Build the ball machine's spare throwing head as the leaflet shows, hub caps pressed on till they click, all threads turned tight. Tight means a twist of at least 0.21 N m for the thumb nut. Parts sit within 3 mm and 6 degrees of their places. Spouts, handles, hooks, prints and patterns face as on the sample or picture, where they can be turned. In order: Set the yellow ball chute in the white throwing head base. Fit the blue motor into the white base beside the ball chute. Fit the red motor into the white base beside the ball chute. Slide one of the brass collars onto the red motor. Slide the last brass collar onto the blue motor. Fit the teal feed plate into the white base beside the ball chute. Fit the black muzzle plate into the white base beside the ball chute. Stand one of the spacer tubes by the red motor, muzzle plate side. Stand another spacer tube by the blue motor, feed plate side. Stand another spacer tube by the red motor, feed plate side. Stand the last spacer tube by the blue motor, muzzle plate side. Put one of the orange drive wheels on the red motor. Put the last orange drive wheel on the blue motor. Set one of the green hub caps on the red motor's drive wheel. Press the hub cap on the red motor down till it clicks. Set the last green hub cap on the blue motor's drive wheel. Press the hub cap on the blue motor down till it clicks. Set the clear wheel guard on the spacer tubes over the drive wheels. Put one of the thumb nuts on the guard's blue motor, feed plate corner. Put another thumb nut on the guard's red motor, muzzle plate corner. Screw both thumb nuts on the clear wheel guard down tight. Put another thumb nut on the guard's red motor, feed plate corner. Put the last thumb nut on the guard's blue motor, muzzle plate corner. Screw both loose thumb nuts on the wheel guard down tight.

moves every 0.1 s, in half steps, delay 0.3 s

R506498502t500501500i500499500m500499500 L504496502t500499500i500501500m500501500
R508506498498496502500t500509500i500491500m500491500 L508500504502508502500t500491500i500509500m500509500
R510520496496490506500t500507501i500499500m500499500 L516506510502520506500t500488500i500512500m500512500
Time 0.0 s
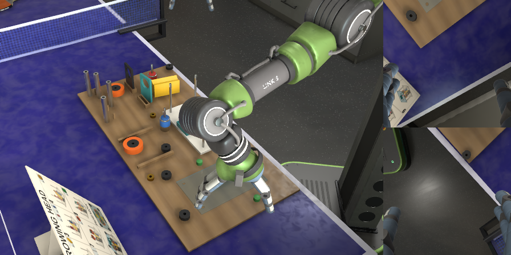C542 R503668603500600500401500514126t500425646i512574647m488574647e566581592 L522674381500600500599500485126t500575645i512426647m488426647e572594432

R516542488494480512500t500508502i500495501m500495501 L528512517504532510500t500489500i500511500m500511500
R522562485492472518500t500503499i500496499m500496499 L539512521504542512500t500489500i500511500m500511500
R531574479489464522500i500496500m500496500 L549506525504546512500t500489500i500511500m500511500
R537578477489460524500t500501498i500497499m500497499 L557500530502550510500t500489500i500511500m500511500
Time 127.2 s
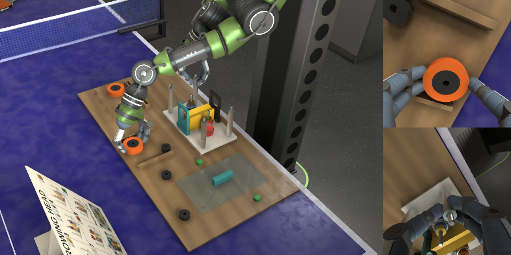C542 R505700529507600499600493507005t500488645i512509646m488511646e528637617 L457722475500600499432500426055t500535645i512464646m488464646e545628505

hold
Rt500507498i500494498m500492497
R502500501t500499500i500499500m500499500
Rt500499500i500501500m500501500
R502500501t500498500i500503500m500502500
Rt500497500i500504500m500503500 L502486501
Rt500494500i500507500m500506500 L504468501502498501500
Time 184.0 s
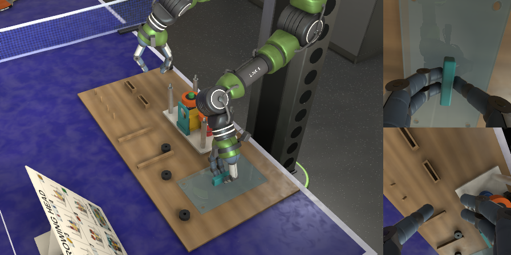C542 R472684524500600500600500509036t500473646i512526646m488526646e525638604 L524720441500600500552500415009t500513644i512488647m488488646e578637508

hold
L500496500
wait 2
L502482501
L500462503
L502428504
L499400507500504500500
L497376519500512500500
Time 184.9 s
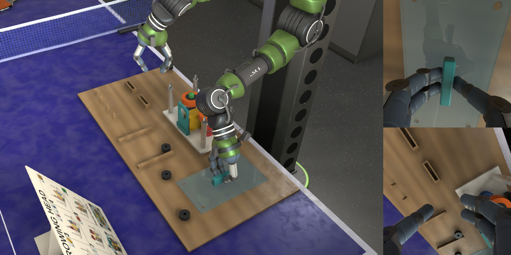C542 R472684524500600500600500509036t500473646i512526646m488526646e525638604 L524719441500600500552500415009t500513644i512488647m488488646e578637508

L494366532500522500500
L491376548500532500500
L489394559500540500500
L487416565500546500500
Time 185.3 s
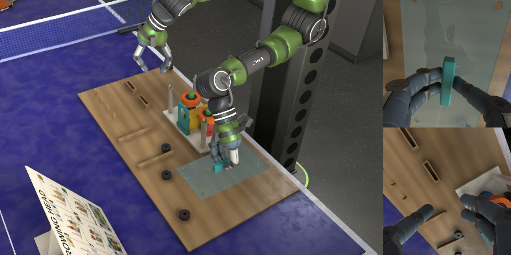C542 R472684524500600500600500509036t500473646i512526646m488526646e525638604 L524707441500600500551500414009t500513644i512488647m488488646e581638511

L486434566500548500500t500471483m500526486
L486450566501550498500
L484462568501550498500
L484472568502550501500
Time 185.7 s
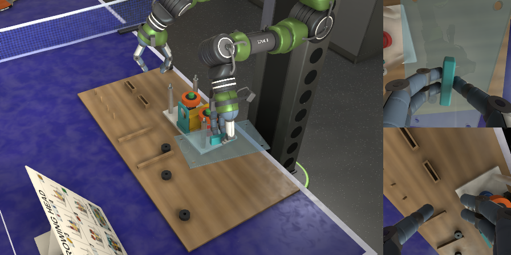C542 R472684524500600500600500509036t500473646i512526646m488526646e525638604 L522688451500600500530500405009t500513644i512488647m488488646e587638515

L484478568502550501500
L486482569502550501500
L486486569500550500500
L486488569500550500500
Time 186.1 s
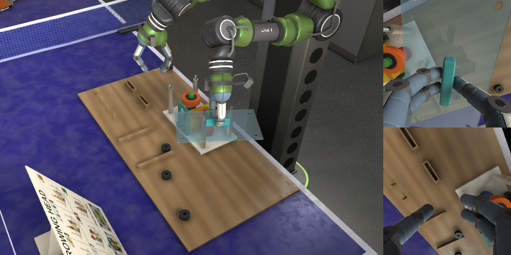C542 R472684524500600500600500509036t500473646i512526646m488526646e525638604 L519683460501600500507500400009t500513644i512488647m488488646e593637518

L485490571500550500500
L483490570502550501500
L483492570502550501500
L484492568502550501500
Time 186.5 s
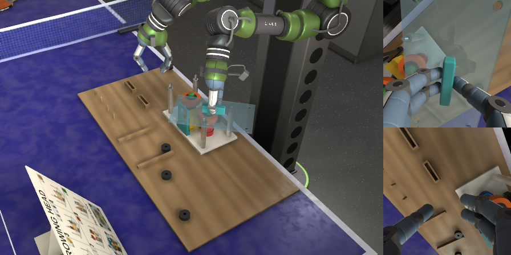C542 R472684524500600500600500509036t500473646i512526646m488526646e525638604 L517681470501600500480500402009t500513644i512488647m488488646e599636520

L486494569502552501500
L486494569500552500500
L485492571500550500500
L485492571500550500500
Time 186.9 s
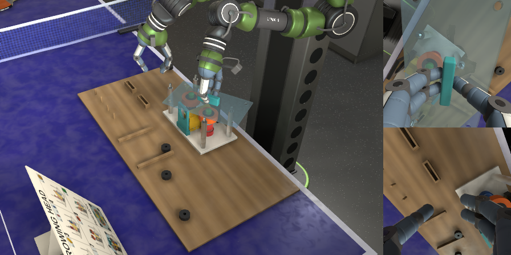C542 R472684524500600500600500509036t500473646i512526646m488526646e525638604 L514680482500600500451500413009t500513644i512488647m488488646e604635519

L486496569503550500500
L485510564503546500500
L487524555502540501500
L493534539500528500500
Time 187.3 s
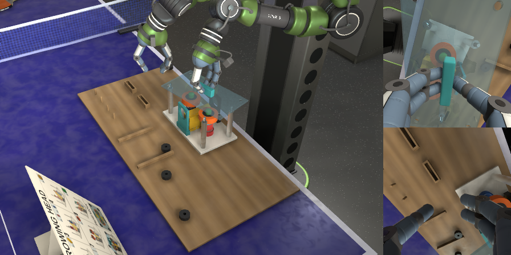C542 R472684524500600500600500509036t500473646i512526646m488526646e525638604 L511679493501600500429500429009t500513644i512488647m488488646e608635517

L496534523
L499524510
hold
hold
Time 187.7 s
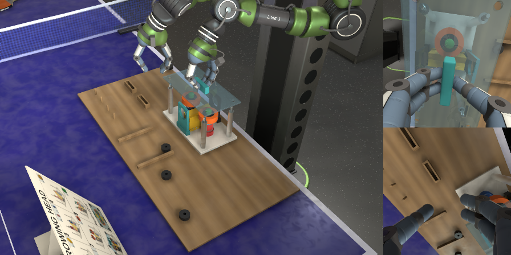C542 R472684524500600500600500509036t500473646i512526646m488526646e525638604 L509683501501600500416501446009t500513644i512488647m488488646e609634515

Li500528485m500527486
hold
hold
hold
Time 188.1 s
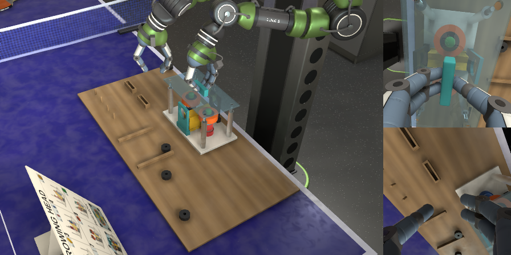C542 R472684524500600500600500509036t500473646i512526646m488526646e525638604 L509686501501600500415501447009t500513644i512488647m488488646e609634515

L502498501503500497500
L499500502505500494500
L499504502505500494500
L499508502
L502510501
L502512501
L502514501
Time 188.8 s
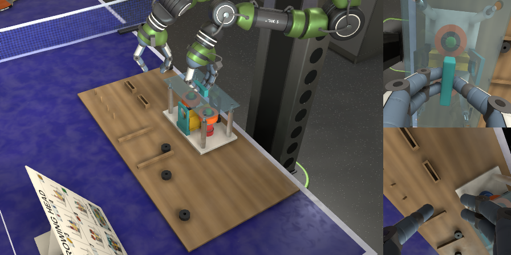C542 R472684524500600500600500509036t500473646i512526646m488526646e525638604 L509686501503600502415504447009t500513644i512488647m488488646e608635515

L502514501
L502510501
hold
Lt500472484i500528484m500527485
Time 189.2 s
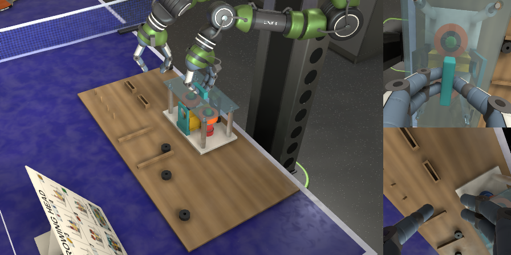C542 R472684524500600500600500509036t500473646i512526646m488526646e525638604 L509688501504600503415505447009t500513644i512488647m488488646e608635515

hold
hold
hold
L502498501
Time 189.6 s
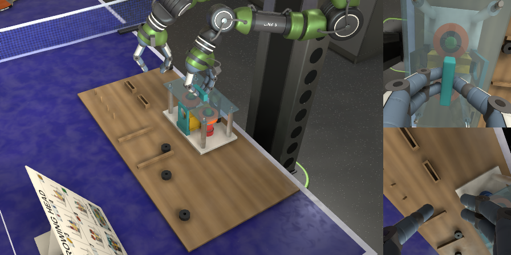C542 R472684524500600500600500509036t500473646i512526646m488526646e525638604 L509690501504600503415505447009t500513644i512488646m488488646e608635515

L502500501
L502504501
L502506501
L502508501
L502508501
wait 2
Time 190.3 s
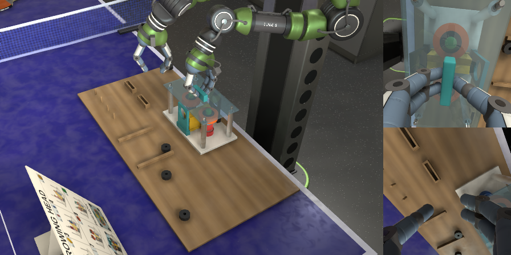C542 R472684524500600500600500509036t500473646i512526646m488526646e525638604 L509691501504600503415505447009t500513644i512488646m488488646e608635515

hold
hold
hold
L502500501
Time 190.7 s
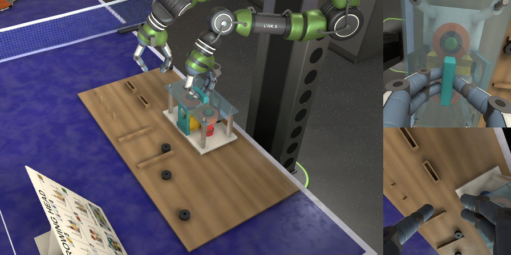C542 R472684524500600500600500509036t500473646i512526646m488526646e525638604 L509692501504600503415505447009t500513644i512488646m488488646e608635515

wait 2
Lt500478489i500522489m500521490
Lt500492497i500508497m500508497
Lt500501500i500499500m500499500
Lt500502500i500498500m500498500
Lt500503500i500497500m500497500
Lt500503500i500496500m500496500
Lt500505500i500494500m500495500
L502496501t500503500
L502484501
R501500498 L503468497500498500500t500504501i500496500m500495500
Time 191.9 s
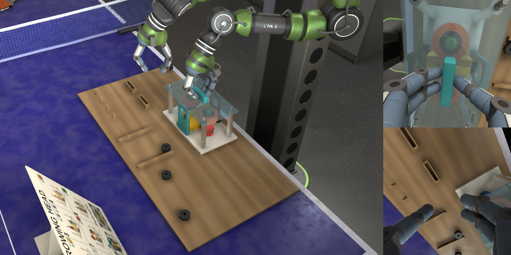C542 R472684524500600500600500509036t500473646i512526646m488526646e525638604 L509692501504600503415505447016t500518645i512484647m488484646e608635515

R505502488500496500500 L509448477499490502500t500507501i500494500m500493500
R508506472500490500500 L517436452499480502500
R514512444500480500500 L526446420499470502500t500504500
R517516415500470500500 L531466395499460502500
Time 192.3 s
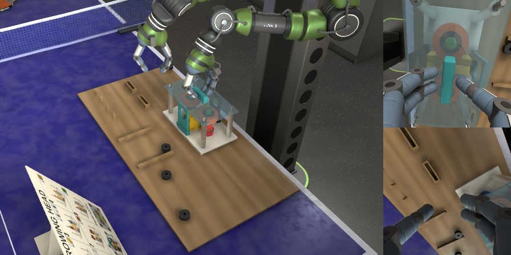C542 R472684524500600500600500509036t500473646i512526646m488526646e525638604 L509691501504600503415505447024t500521645i512480647m488480646e608635515

R522522390500462500500 L536488381497454500500
R525526374500458500500 L538498372497452500500
R528530369499456502500 L539502371497452500500
R529534367497454500500 L539504371496450502500
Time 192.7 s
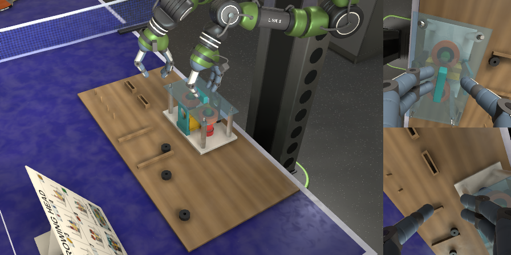C542 R474686517500600500598500517036t500473646i512526646m488526646e523637599 L512682491503600503423504436036t500527646i512474647m488474647e608635519

R529542373497454500500 L538504372496450502500
R527554379498458499500 L538504372496450502500
R524574394498462499500 L538504372494450500500
R518588411497468500500 L536504374496452499500
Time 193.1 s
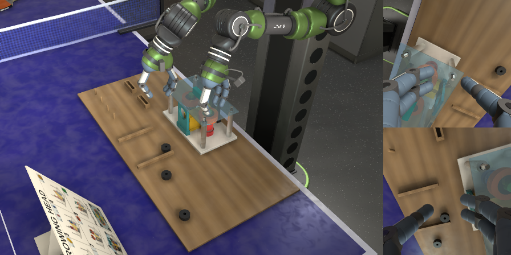C542 R477691497500600501592500540036t500473646i512526646m488526646e520635586 L517683471501600503443503418037t500528646i512474647m488474647e603635523

R515594436497478500500 L534504382496456499500
R511588459497486500500 L530502400497462500500
R506572481 L523500423497470500500
R504552493 L517500446497478500500
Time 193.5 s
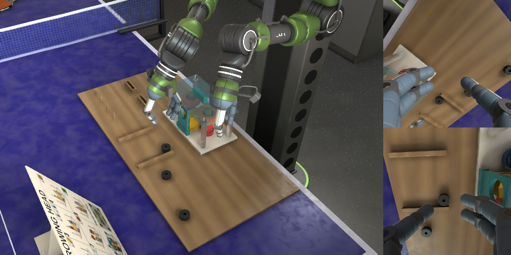C542 R481701479500600501581499559036t500473646i512526646m488526646e517630571 L523683450500600502467502406037t500528646i512474647m488474647e594637522

L510498469
R502514501500498500500
hold
hold
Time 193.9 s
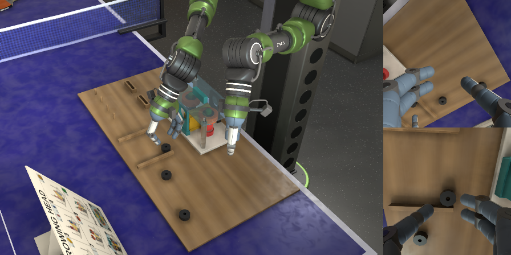C542 R482713473500600500577500563036t500473646i512526646m488526646e515625562 L527684436499600501484501401037t500528646i512474647m488474647e588638517

L500498503
R500498503
hold
hold
